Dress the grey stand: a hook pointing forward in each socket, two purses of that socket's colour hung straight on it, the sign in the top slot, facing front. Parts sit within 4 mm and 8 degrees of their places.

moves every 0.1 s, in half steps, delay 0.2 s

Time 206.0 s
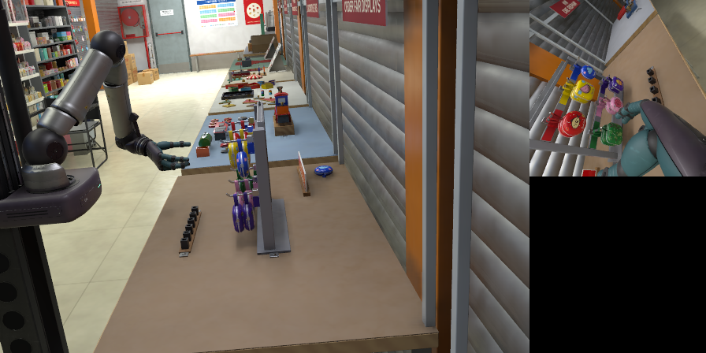C518 R428608665599509508505534406084t515497624i524596626m506596626r490541566l478539559e385520649

B539555500
B539555500
B538554500
B537551500
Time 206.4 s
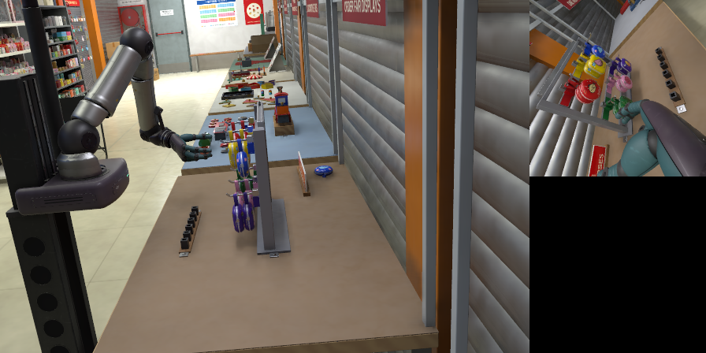C518 R444608688599509508504534406084t515497624i524596626m506596626r490541566l478539559e400520672

B534548500
B531543500
B526536500
B521529500
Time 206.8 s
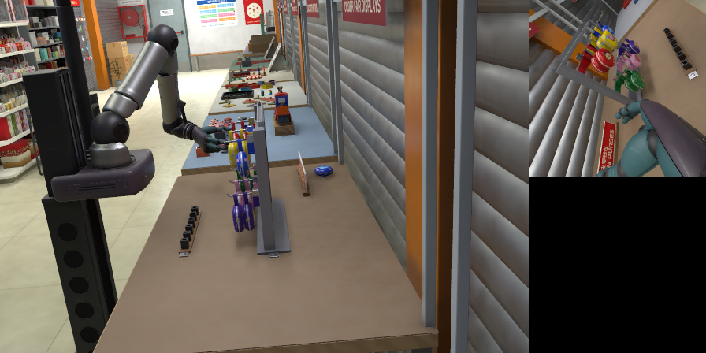C518 R459609711599509508504534406084t515497624i524596626m506596626r490541566l478539559e416520695

B515521500
B509512500
hold
hold
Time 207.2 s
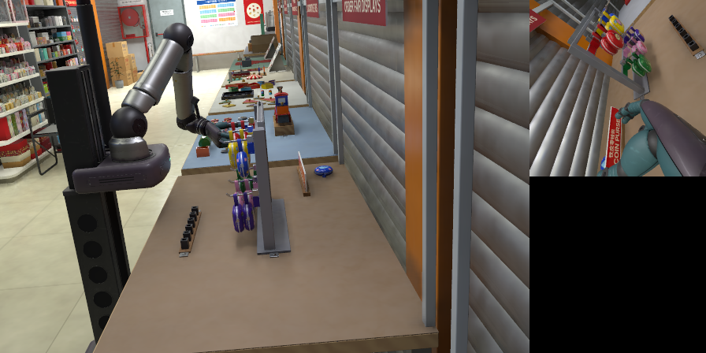C518 R468609725599509508504534406084t515497624i524596626m506596626r490541566l478539559e425520708

hold
hold
hold
hold
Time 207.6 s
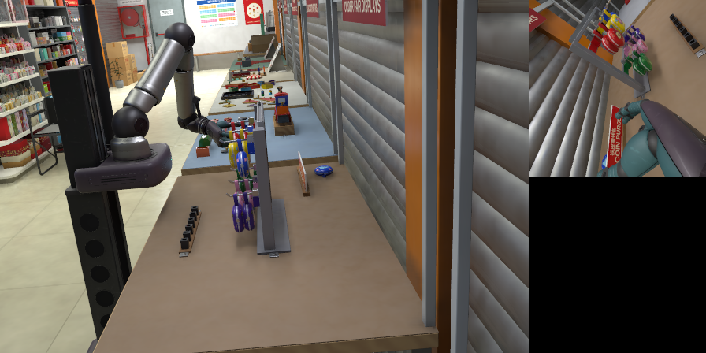C518 R469608725599509508504534406084t515497624i524596626m506596626r490541566l478539559e426520709

hold
R510496502496490500500
R524494506487480501500
R541494505474464504500
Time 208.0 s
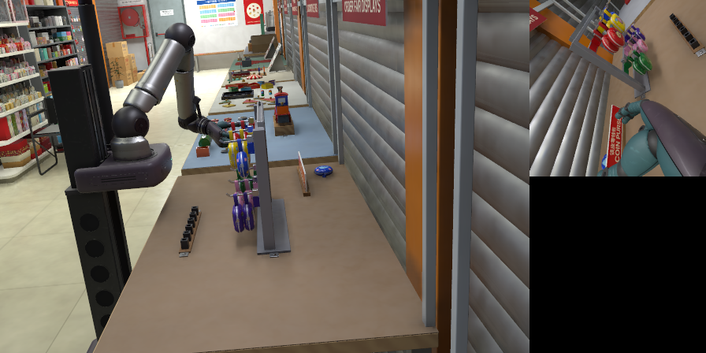C518 R469608725599509508504534406084t515497624i524596626m506596626r490541566l478539559e426520709

R556494502465450504500
R565496500458438506500
R567498501452434505500
R567500501447432505500
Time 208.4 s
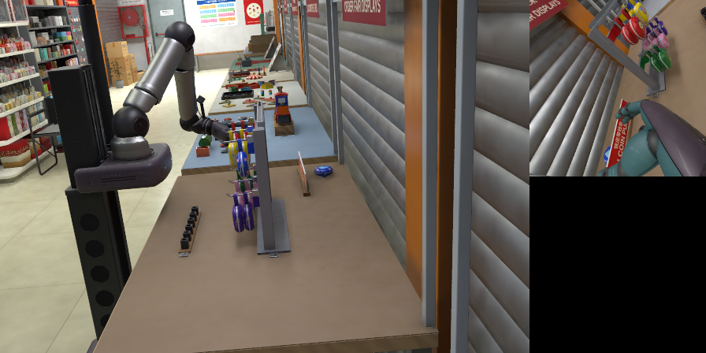C518 R476608727596513525522522405084t515497624i524596626m506596626r490541566l478539559e426519707

R567502501445434502500
R568504499444434499500
R567504501443434497500
R565506500443436495500
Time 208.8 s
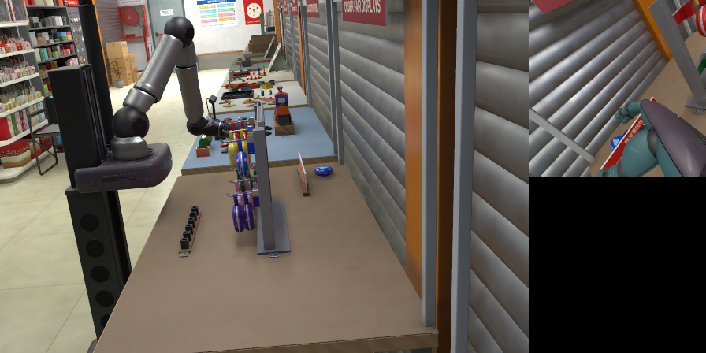C518 R488609729579528555558496419084t515497624i524596626m506596626r490541566l478539559e427515700

R565506500442436492500
R565508500442438488500
R565510502443438486500
R563512501444438482500
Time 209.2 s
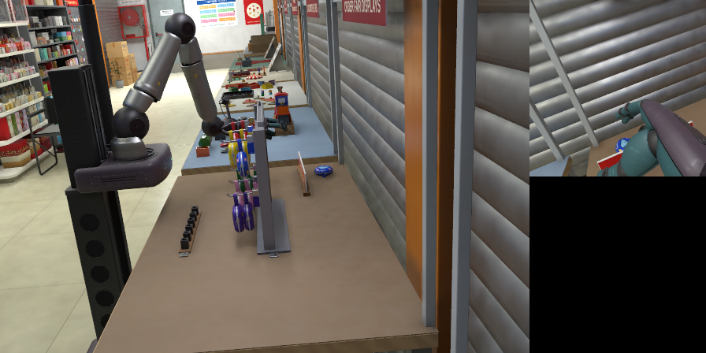C518 R499611731555548568583471453084t515497624i524596626m506596626r490541566l478539559e430512692

R563514501446436479500
R561516500448434475500
R560516502450434474500
R557518503452434475500e542532490
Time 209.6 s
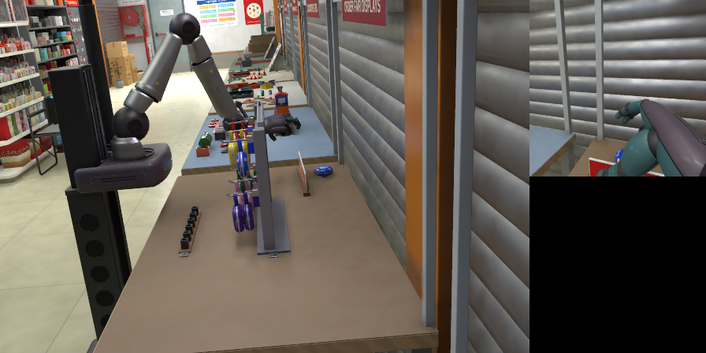C518 R509614732535567566589454500084t515497624i524596626m506596626r490541566l478539559e435513686

R558520501453434473500e543536497
R554524502455432474500e547544503
R551524503457430473500e547550507
R549528502457430473500
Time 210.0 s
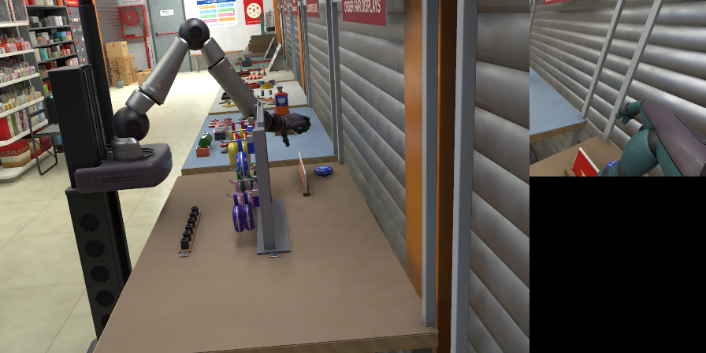C518 R520618732522581555571448548084t515497624i524596626m506596626r490541566l478539559e442518684

R547530503457430473500
R543532501459430473500
R540534502459430473500
R539536502461430474500
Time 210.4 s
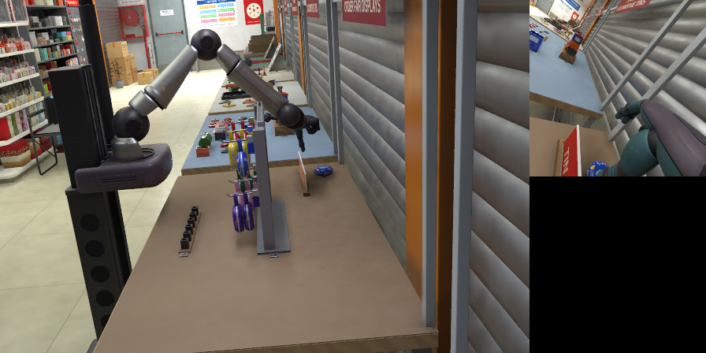C518 R529623732516590539534457584084t515497624i524596626m506596626r490541566l478539559e451528686

R536538503461430474500
R530540500465432476500
R526542500468438477500
R520546500475450482500
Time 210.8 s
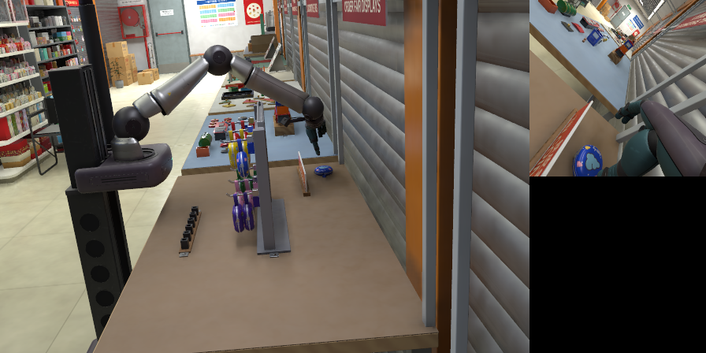C518 R536630732517596523489478597084t515497624i524596626m506596626r490541566l478539559e458542690

R513548501481464488500
R506534501490480493500
hold
hold
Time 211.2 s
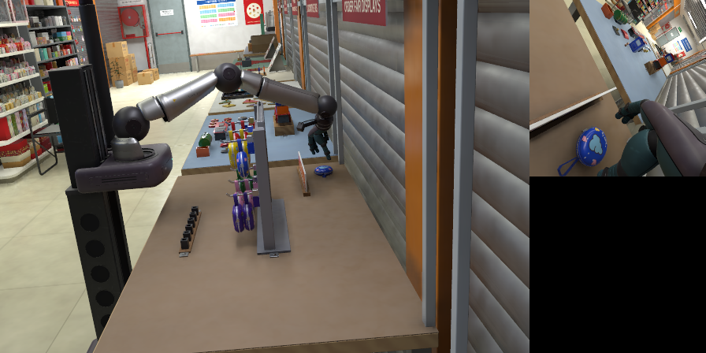C518 R541639732522597513456498590084t515497624i524596626m506596626r490541566l478539559e463556693

R499498497
hold
R499502497
R498522499
R498546499
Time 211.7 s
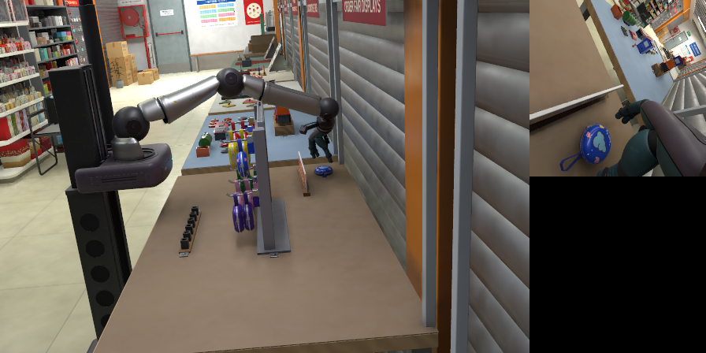C518 R541641732523597512453500588084t515497624i524596626m506596626r490541566l478539559e464559693

R498562499
R498562499t500506500i500495500m500495500
R498542499501500498500t500512500i500489500m500488500
Rt500511500i500489500
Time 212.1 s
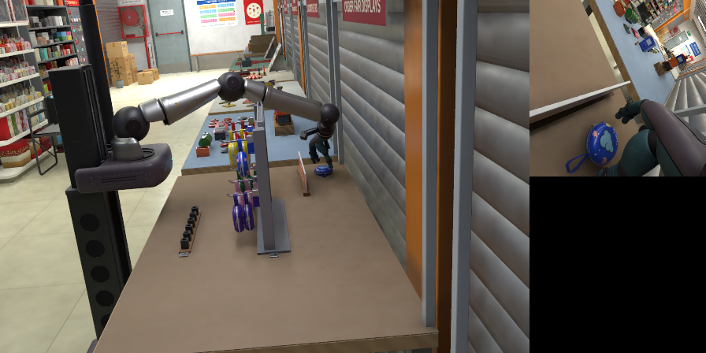C518 R541648732522597512453500588084t515497624i524596626m506596626r490541566l478539559e465564693

Rt500503500i500499500m500499500
R497500497t501514500i499495500m500495499r500500499l501500498
Rt501527497i499488500m500488498r500500497
Rt502534494i499483499m500483497l501500497
